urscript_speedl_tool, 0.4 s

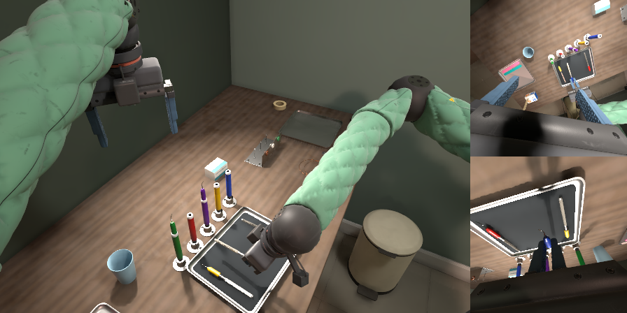R 24 640 407, -38 88 29, -62 0 -78, 11. L -175 305 443, 0 100 0, 95 0 31, 110. Camera 731, -1 63 77, 100 2 0

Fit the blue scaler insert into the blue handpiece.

speedl(in_tool([-0.021, -0.015, -0.008, -0.01, -0.03, -0.19]), a=5) # right
rq_move(255) # right
speedl(in_tool([0.000, 0.000, 0.000, 0.00, 0.00, 0.00]), a=5) # left
rq_move(0) # left
